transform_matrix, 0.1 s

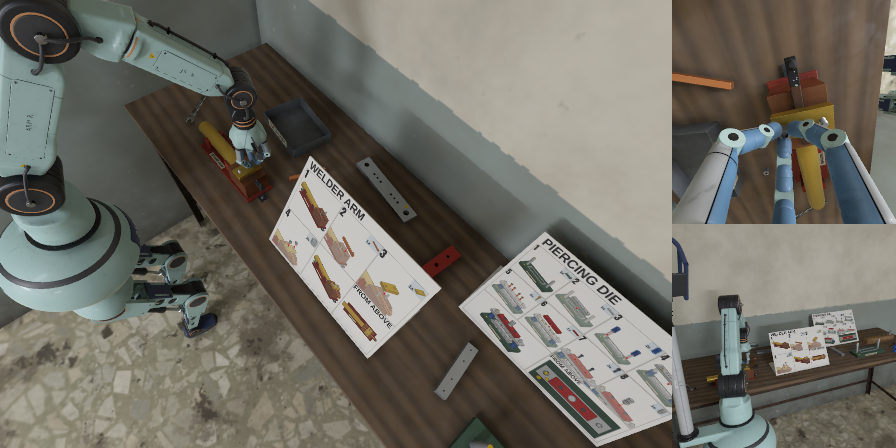R 442 -97 105, -1 0 -100, -78 63 0, 8, tips 0 -11 146, 11 6 147, -10 6 147. Base. Camera 212 -737 930, 32 36 -88, 81 -59 6
matrix: -0.631 -0.776 -0.006 0.442 -0.776 0.631 -0.002 -0.097 0.005 0.004 -1.000 0.105; gripper: 0.008; thumb: 0.000 -0.011 0.146; index: 0.011 0.006 0.147; middle: -0.010 0.006 0.147
base: 0.000 0.000 0.000

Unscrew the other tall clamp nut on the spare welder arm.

matrix: -0.634 -0.774 -0.006 0.442 -0.774 0.634 -0.002 -0.097 0.005 0.004 -1.000 0.106; gripper: 0.010; thumb: 0.000 -0.014 0.146; index: 0.013 0.007 0.147; middle: -0.012 0.007 0.147
